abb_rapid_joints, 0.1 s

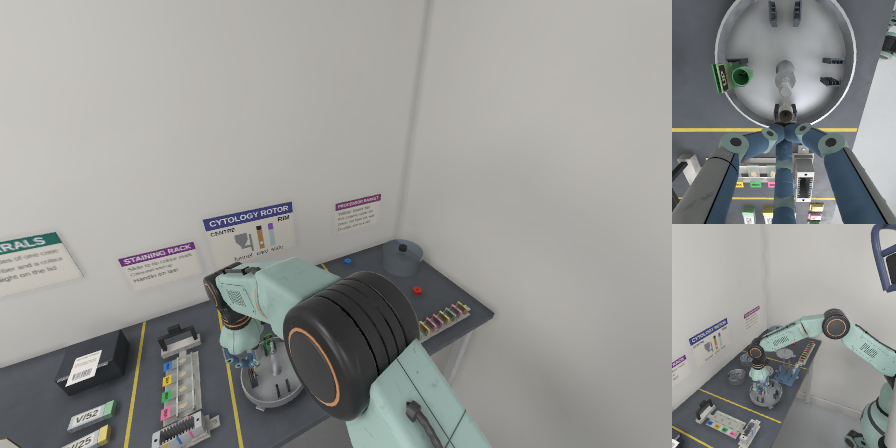R joints -39 42 71 -7 59 -131, 465 383 111, 1 1 -100, -99 13 0, 0, tips 0 -7 147, 7 4 147, -8 5 147. Torso joints 246. Base. Head -5 30. Camera 64 202 720, 87 -8 -49, -9 -100 0
MoveAbsJ [-38.6,42.0,71.2,-6.5,59.2,-131.1], vmax, fine, tool0;
g_MoveTo 0.0;
Set_thumb [0.0,-7.0,146.6];
Set_index [6.6,3.7,146.7];
Set_middle [-8.2,4.7,146.8];
Set_torso [246.4];
Set_base [0.0,0.0,0.0];
Set_head [-5.0,29.6];

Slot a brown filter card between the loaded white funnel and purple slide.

MoveAbsJ [-38.6,42.1,71.2,-6.6,59.2,-131.1], vmax, fine, tool0;
Set_thumb [0.0,-6.0,145.6];
Set_index [4.6,2.7,145.7];
Set_middle [-6.2,3.7,145.8];
